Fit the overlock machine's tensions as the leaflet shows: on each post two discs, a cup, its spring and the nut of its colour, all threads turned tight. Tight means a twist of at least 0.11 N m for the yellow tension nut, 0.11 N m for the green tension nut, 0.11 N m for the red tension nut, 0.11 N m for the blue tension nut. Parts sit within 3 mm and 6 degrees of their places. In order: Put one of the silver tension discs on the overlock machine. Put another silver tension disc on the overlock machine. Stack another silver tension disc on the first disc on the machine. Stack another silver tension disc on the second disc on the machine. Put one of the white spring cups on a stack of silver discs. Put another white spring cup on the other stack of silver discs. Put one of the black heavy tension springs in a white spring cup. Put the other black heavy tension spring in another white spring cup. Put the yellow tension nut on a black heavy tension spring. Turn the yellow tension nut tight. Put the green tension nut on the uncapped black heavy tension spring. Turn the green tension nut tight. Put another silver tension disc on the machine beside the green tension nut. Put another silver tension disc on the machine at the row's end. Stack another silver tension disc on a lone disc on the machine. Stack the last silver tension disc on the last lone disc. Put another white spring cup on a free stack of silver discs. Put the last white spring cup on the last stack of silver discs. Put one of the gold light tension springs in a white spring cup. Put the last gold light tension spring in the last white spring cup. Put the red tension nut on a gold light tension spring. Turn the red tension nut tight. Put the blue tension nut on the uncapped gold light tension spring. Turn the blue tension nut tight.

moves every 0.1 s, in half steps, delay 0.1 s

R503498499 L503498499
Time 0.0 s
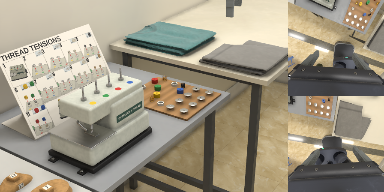C526 R606591665501600500535500594110e676562684 L561596591500600500535500594110e622563550

B501502500
B504507501
R501500498 B509513501
R499500497 B513521502
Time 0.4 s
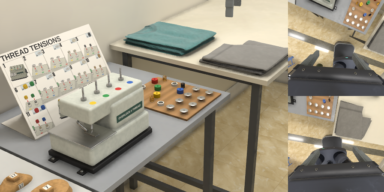C526 R603591663501600500535500594110e673562682 L558595588500600500535500594110e619563548

B517527502
B521534503
L501500498 B525539504
B528545504
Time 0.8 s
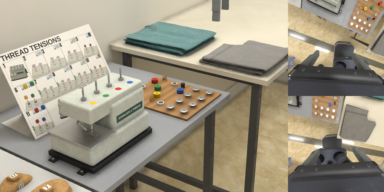C526 R589591651501600500534500594110e660562672 L544595577500600500534500594110e607563537

B532550505
B534554505
B536557505
B537561505
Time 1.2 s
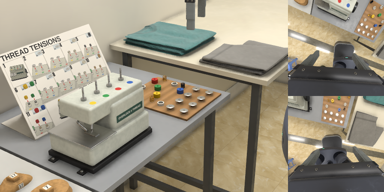C526 R567591634501600500533500595110e639562656 L523595558500600500533500595110e588563521

B539562506
B538561506
B540563506
B538562506
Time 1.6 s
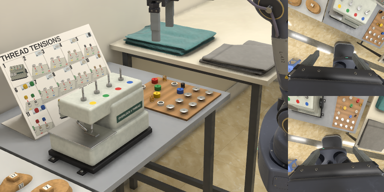C526 R542591613501600500531500595110e614562637 L500595537500600500531500595110e565563500

B538562506
B536558505
B535556505
B532551505
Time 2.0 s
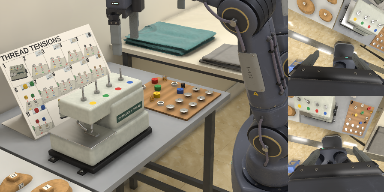C526 R519591592501600500530500596110e590562617 L478596516500600500529500596110e543563480

B529546504
B526542504
B523536504
B519530503
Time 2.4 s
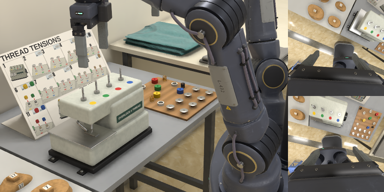C526 R503591579501600500528500596110e573562604 L463596501500600500528500596110e529563466

B515524502
B510517501
B507510501
hold
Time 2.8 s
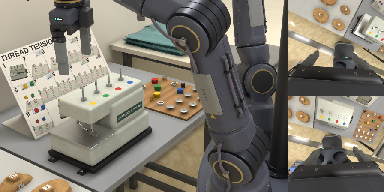C526 R498591574501600500528500596110e566562598 L458596496500600500528500596110e522563460

hold
hold
hold
hold
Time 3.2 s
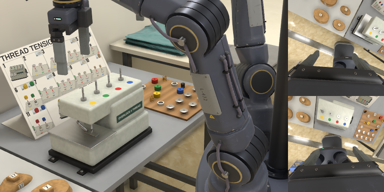C526 R498591574501600500528500596110e566562598 L458596496500600500528500596110e522563460

R505504508500502500460
R509512521500504500460
R515526540500508500460
R520538556500510500460
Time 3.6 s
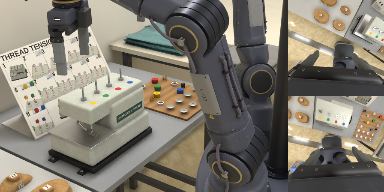C526 R499594578501600500531500595091e569562599 L458596496500600500528500596110e522563460

R523552570500510500460
R525564577499510502463
R525570576501508503500
R527574572502508501500
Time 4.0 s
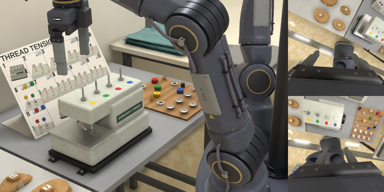C526 R504607593500600500537500593041e580563601 L458596497500600500528500596110e522563460

R524578568500510500500
R522580566500510500500
R521582563502510501500
R520584561502510501500
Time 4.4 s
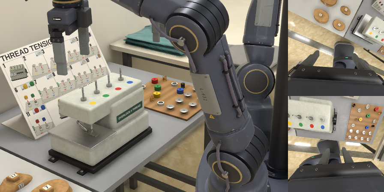C526 R509627609500600500545500589040e586563600 L458596497500600500528500596110e522563460

R519588558500510500500
R520588556500508500500
R520590556502508501500
R520586556502510501500
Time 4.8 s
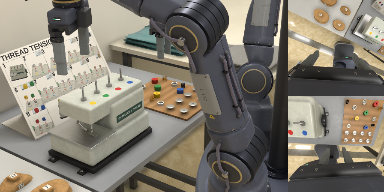C526 R513646621500600500550500586040e585563600 L458596497500600500528500596110e521563460

R520588556502510501500
R520588556500510500500
R518588556500510500500
R518588554502510501500
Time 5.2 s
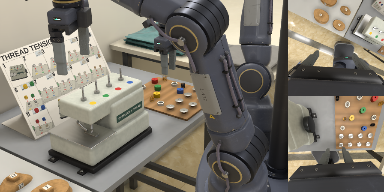C526 R516665633501600499557500582040e576564603 L458596497500600500528500596110e522563460

R514582542501508503500
R509572527501506503500
R505550510
R503528503
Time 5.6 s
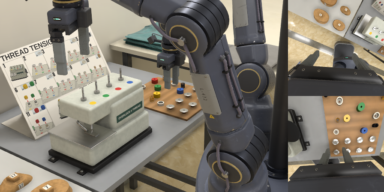C526 R518678638500600500560500580040e567566608 L458596497500600500528500596110e522563460

R503514499
R501508498
hold
hold
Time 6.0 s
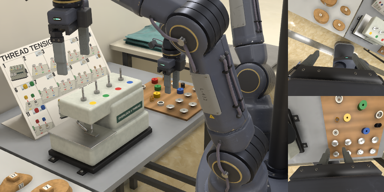C526 R518680638500600500560500580040e566566609 L458596497500600500528500596110e522563460

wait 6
R503498499
hold
R503498499
hold
hold
R501506498
R501516498
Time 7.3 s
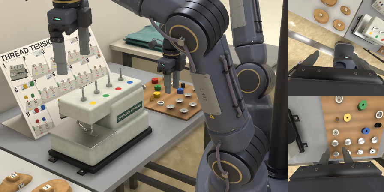C526 R518680638500600500559500580040e566566609 L458596497500600500528500596110e522563460

R499534497
R497548497
R497554497
R496550499500500500500
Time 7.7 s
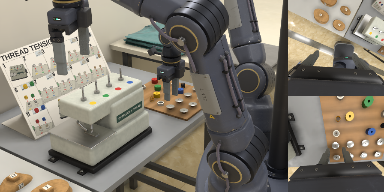C526 R517690638500600500560500580040e559569612 L458596497500600500528500596110e522563460

R498538499
R501526498
hold
R503502499
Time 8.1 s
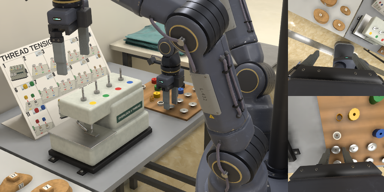C526 R517696638500600500560500580040e554572615 L458596497500600500528500596110e522563460

hold
R500498500500500500481
hold
R501498498
hold
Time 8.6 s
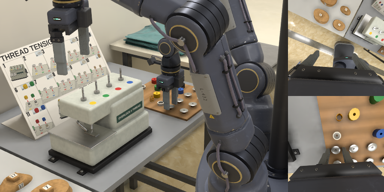C526 R517696638500600500560500580040e554572615 L458596497500600500528500596110e522563460

hold
hold
hold
hold
hold
R501500498500500500490
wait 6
R502486501
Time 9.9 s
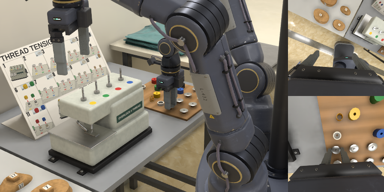C526 R517696637500600500560500580029e554572615 L458596497500600500528500596110e522563460

R501472498
R498446495
R493424489
R480406478
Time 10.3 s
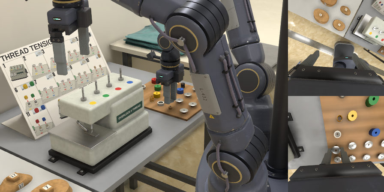C526 R516686637500600500560500580029e561568610 L458596497500600500528500596110e522563460

R469400467
R461398460
R463400456
R462404454
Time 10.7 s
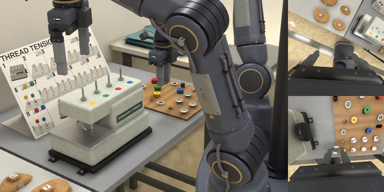C526 R509665629500600500560500580029e570564604 L458596497500600500528500596110e522563460

R456408452
R450412445
R446420439
R440432433
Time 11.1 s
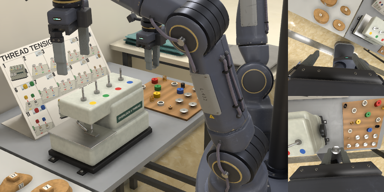C526 R499647618500600500560500580029e571563602 L458596497500600500528500596110e522563460

R433440426
R429454422
R427466420
R425478419
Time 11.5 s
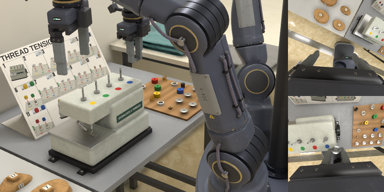C526 R482636600501600500560499580029e561564601 L458596497500600500528500596110e522563460

R424486416
R424494416
R422498416
R425500419
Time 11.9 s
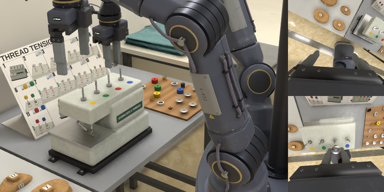C526 R465635583501600500560499580029e544567595 L458596497500600500528500596110e522563460

R424500416
R433502426
R441504434
R464510459
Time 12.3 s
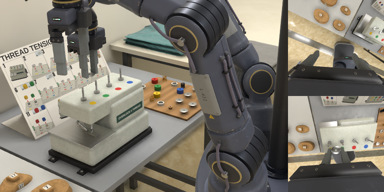C526 R452635569501600500560499580029e529573586 L458596496500600500528500596110e522563460

R485514482
R496510494
R499504497
R500502500
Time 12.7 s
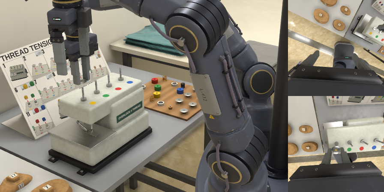C526 R450638567500600500560500580029e526574585 L458596496500600500528500596110e522563460

hold
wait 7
R504498501
hold
hold
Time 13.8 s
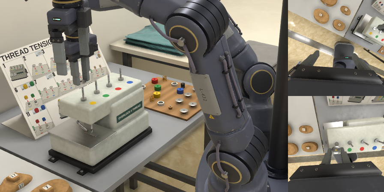C526 R450638567500600500560500580029e526574585 L458596496500600500528500596110e522563460

hold
R504500501
R507502505
R506504507
R505508504
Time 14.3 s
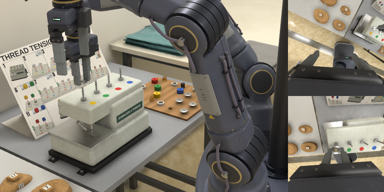C526 R451639568500600500560500580029e527574585 L458596496500600500528500596110e522563460

R502510501
R502510501
R502508501
R502508501
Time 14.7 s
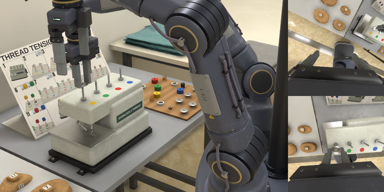C526 R451641568500600500560500580029e527574586 L458596496500600500528500596110e522563460

R502510501
R502510501
R502508501
R504512501
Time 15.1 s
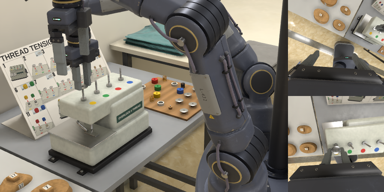C526 R450643568500600500560500580029e526574586 L458596496500600500528500596110e522563460

R504510501
R504510501
R504510501
R504510501
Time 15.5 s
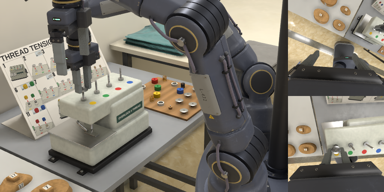C526 R450646568500600500560500580029e526575586 L458596496500600500528500596110e522563460

R504508501
R504510501
R504510501
R504510501
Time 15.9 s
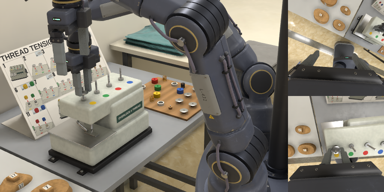C526 R450648568500600500560500580029e526575586 L458596496500600500528500596110e522563460

R504510501
R504510501
R504510501
R504510501
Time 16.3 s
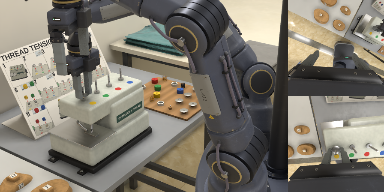C526 R450650568500600500560500580029e525575586 L458596496500600500528500596110e522563460

R504508501500500500511
hold
hold
hold
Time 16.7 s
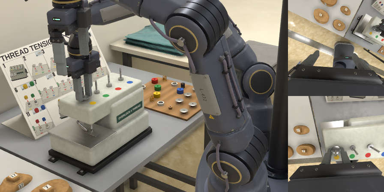C526 R451651568500600500560500580038e525575586 L458596496500600500528500596110e522563460

hold
hold
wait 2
R503488499
R502474501
